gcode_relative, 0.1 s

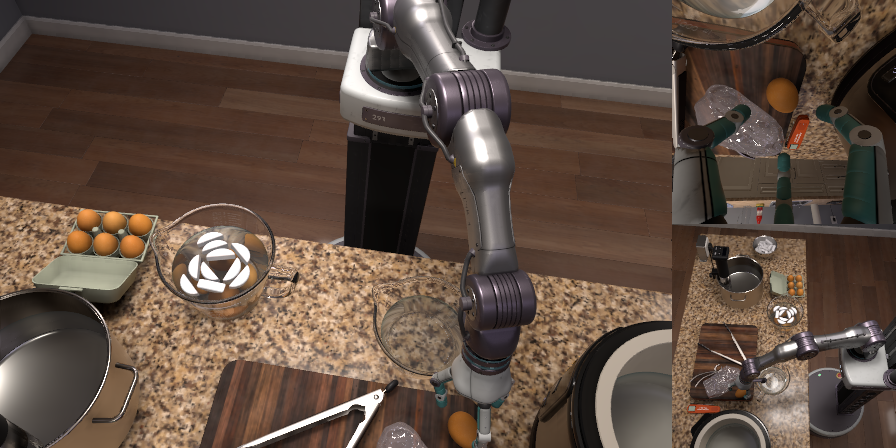R 594 168 132, 25 8 -96, 34 93 17, 72, tips 0 -43 123, 36 21 124, -36 21 124. Camera 857 16 906, -58 -9 -81, -17 99 1

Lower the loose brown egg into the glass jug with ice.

G91 G1 X0.4 Y0.5 Z-9.3 A0.0 B0.0 C0.0 S71.8
